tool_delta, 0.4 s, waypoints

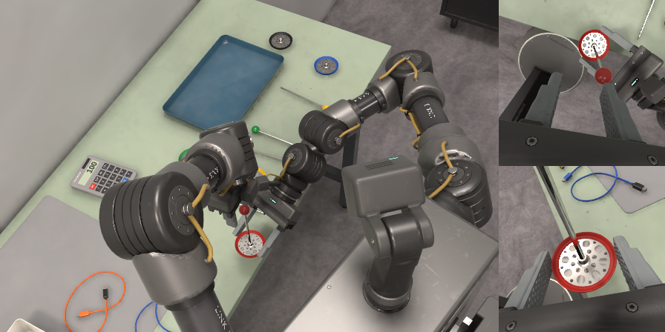R -90 1259 654, -59 54 -59, -71 0 71, 66. L -102 1075 626, 1 100 0, 43 -1 90, 42. Camera 2199, -6 83 56, 100 7 0

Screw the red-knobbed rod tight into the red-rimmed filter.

R437625412465500522490 L500501495500500500500
